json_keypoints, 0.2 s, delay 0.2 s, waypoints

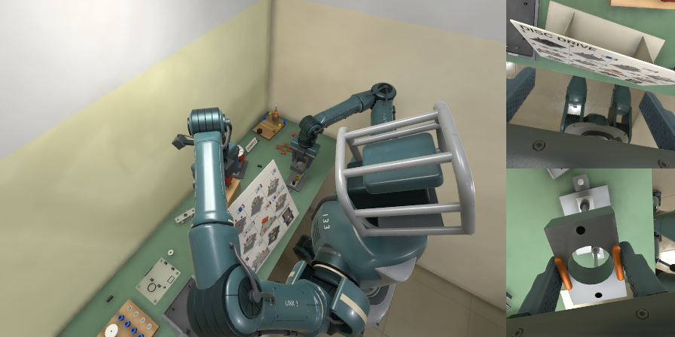R 319 -271 141, 0 0 -100, -100 0 0, 58. L 393 138 432, 0 0 -100, 0 -100 0, 110. Base. Camera 127 376 958, 34 -50 -80, -84 -55 -1
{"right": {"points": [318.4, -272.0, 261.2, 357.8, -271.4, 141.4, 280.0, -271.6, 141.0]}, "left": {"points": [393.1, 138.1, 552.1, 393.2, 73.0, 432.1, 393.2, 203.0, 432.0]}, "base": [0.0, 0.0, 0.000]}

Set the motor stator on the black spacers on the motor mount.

{"right": {"points": [317.1, -271.4, 210.1, 351.5, -272.1, 90.3, 283.7, -271.5, 90.0]}, "left": {"points": [393.0, 137.9, 552.2, 393.1, 72.8, 432.3, 393.0, 202.8, 432.2]}, "base": [0.1, 0.1, 0.000]}
